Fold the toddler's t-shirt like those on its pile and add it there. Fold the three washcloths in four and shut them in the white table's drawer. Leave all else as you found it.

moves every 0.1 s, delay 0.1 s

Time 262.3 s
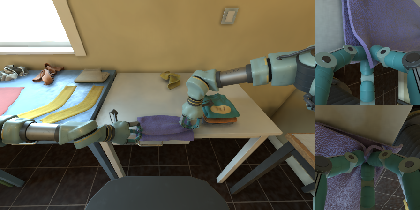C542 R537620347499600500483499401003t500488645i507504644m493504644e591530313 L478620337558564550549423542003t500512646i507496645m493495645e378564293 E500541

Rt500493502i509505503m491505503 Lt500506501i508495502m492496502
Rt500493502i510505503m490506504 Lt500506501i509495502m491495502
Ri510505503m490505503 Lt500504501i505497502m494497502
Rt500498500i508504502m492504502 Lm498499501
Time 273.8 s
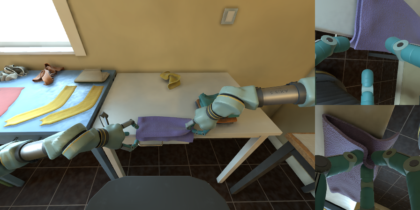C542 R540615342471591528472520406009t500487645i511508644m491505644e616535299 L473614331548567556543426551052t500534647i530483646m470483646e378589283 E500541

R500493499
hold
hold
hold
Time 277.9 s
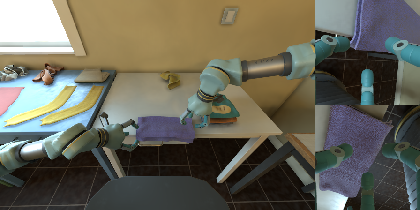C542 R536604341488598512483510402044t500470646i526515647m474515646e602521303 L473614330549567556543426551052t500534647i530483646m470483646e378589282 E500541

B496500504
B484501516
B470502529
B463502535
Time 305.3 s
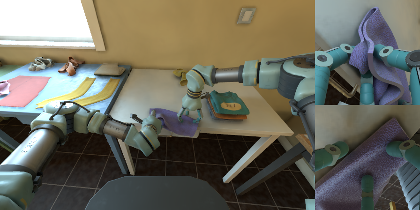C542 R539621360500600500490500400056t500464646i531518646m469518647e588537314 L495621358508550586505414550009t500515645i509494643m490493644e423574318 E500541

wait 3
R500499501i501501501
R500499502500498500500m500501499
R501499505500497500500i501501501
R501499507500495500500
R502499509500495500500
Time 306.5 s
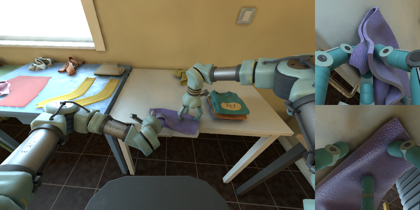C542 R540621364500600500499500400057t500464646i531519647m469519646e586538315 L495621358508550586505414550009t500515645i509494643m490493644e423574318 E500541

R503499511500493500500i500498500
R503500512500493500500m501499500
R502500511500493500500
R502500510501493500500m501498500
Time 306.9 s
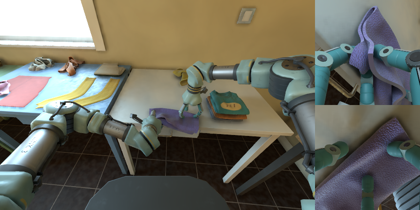C542 R541621368500600500507500400057t500464646i531518647m469518647e584539316 L495621358508550586505414550009t500515645i509494643m490493644e423574318 E500541

R502499509501494500500
R502499507501495500500
R501499505i501499500m500499500
hold
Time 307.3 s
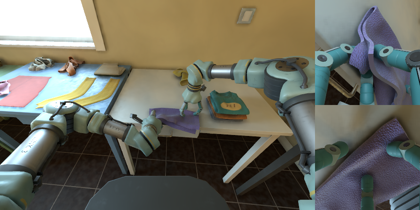C542 R542621372500600500515500401056t500464646i531518647m469517647e582540317 L495621358508550586505414550009t500515645i509494643m490493644e424574318 E500541

R500499500500499500500
hold
Rm500500499
hold
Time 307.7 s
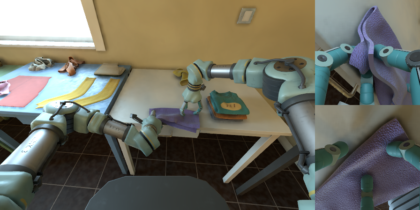C542 R542621373500600500516500401056t500464646i531518647m469517646e581540317 L495621358508550586505414550010t500515645i509494643m490493644e423574318 E500541

hold
R500499500i502499499m500501500
R501499500
R503499501i502499500m500501501
R504499502
R506499502
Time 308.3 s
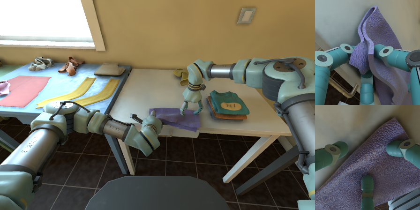C542 R543621373500600500516500401056t500464646i532517646m468518646e581541317 L495621358508550586505414550010t500515645i509494643m490493644e424574318 E500541

R506499502
R506499502i501500501m501500500
R506499503i501501501
R505500502
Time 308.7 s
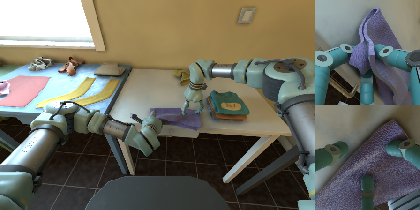C542 R545621374499600500516500401057t500464646i531517646m468519647e582541317 L495621358508550586505414550010t500515645i509494643m490493644e424574318 E500541

R504500501m502499500
hold
hold
hold
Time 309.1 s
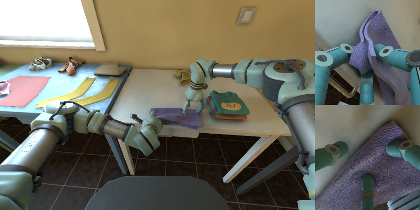C542 R546621375500600500516500401056t500464646i531518647m468518647e582541317 L495621358508550586505414550010t500515645i509494643m490493644e424574318 E500541

R500499499
Ri502501500m503499499
R500498499
R500497499
R500496499
R500496498i502501501
Rm501500500
R499497497500501500500m499500500
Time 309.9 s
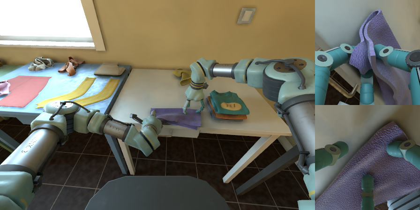C542 R546620375500600500516500401055t500464646i531518646m470517646e582541317 L495621358508550586505414550010t500515645i509494643m490493644e424574318 E500541

R499498496
R499498494i501500500
R500498492500501500500
R500498491i500499500
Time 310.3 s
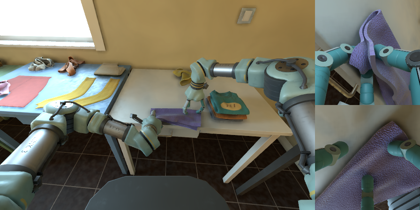C542 R546620374500600500515500401056t500464646i532519647m470517646e582540317 L495621358508550586505414550010t500515645i509494643m490493644e423574318 E500541

R500499490501502500500
R499499490i499500499
R499499491
R500499493500501500500i499500500
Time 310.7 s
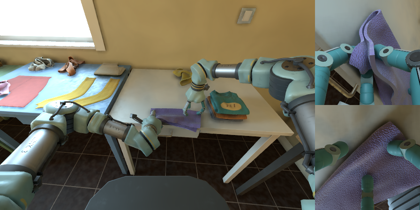C542 R546620372500600500514500401056t500464646i532518647m470517646e585539316 L495621358508550586505414550009t500515645i509494643m490493644e423574318 E500541

R500499494
hold
hold
hold
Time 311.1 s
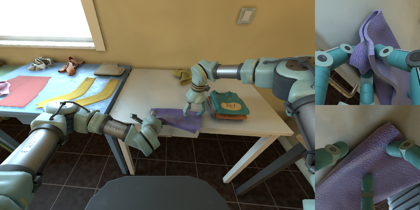C542 R546620370500600500513500401055t500464646i531518647m470517646e586539315 L495621358508550586505414550009t500515645i509494643m490493644e423574318 E500541

R500499498
R500500499
R500502499
R500502500
R500501501500499499500
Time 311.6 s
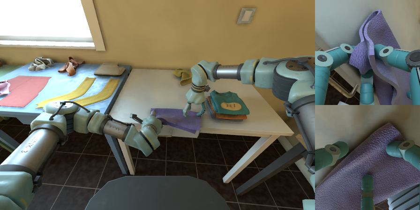C542 R546621370500600500513500401055t500464646i531518647m469518646e586539315 L495621358508550586505414550009t500515645i509494643m490493644e423574318 E500541

R500500503500497499500
R501500505500496500500i501500500
R501500507500496500500m499500501
R502499508500497500500
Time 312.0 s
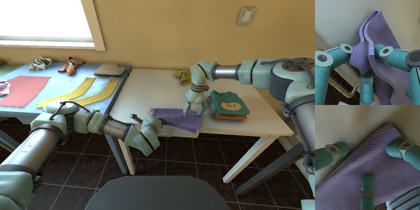C542 R546621371500600500516500401055t500464646i530518647m469518646e585540316 L495621358508550586505414550009t500515645i509494643m490493644e423574318 E500541

R501499507500497500500i502500500
R501499505
R501500503
R500499501501499500500i502499500
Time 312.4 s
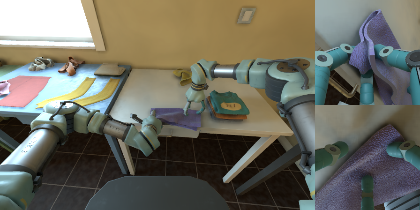C542 R547621374500600500519500402057t500464646i531519646m468518647e583541317 L495621358508550586505414550009t500515645i509494643m490493644e423574318 E500541

R500499500m501500499
hold
Ri502499501
Rm501499500
hold
R500497499
R500495499
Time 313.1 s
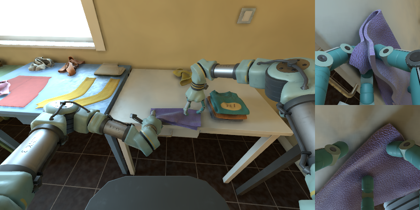C542 R547621374500600500520500402056t500464646i531518647m469518646e583541317 L495621358508550586505414550009t500515645i509494643m490493644e424574318 E500541

R499490499500501500500
R498486499
R497482499500502500500i500501500
R496480499500502500500
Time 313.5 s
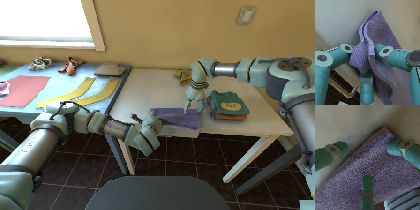C542 R547619374500600500519500402056t500464646i532517647m469518646e583539316 L495621358508550586505414550009t500515645i509494643m490493644e423574318 E500541

R495482499500503500500
R493484499500504500500
R487487499499505500500i499500500m499500500
R478488499499506500500
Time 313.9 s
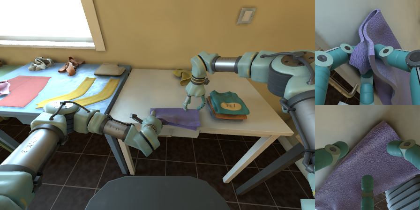C542 R545613374500600500516500401056t500464646i532518647m469518646e582536316 L495621358508550586505414550009t500515645i509494643m490493644e423574318 E500541

R468489499498507500500
R460490499498507500500
R454492499498507500500
R451493499498507500500
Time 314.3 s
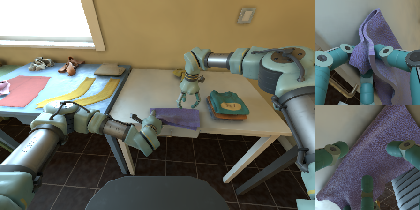C542 R536609375500600498508498400056t500464646i531518647m469518646e574535318 L495621358508550586505414550009t500515645i509494643m490493644e423574318 E500541

R451494499498507500500
R453495499498507500500
R458497499498507500500
R463500499498506500500
